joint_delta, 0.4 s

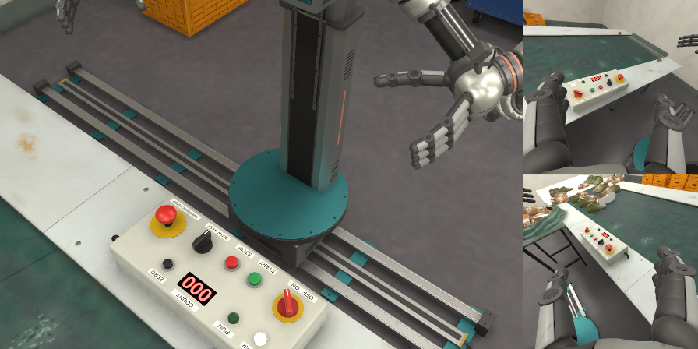R joints 37 38 -16 127 -106 74 -88, 495 -103 372, 48 75 -44, 82 -57 -8, 126, tips 0 -75 145, 23 74 147, 0 74 147, -23 74 147. L joints -13 45 59 108 -72 87 -125, 402 502 381, 73 -59 -33, -58 -80 14, 126, tips 0 76 145, 23 -74 147, 0 -74 147, -23 -74 147. Torso joints 728. Camera 998 730 920, -51 -43 -74, -64 77 -1

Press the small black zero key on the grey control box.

L500500500500500500500374t500391490i500560510m500560510r500560510
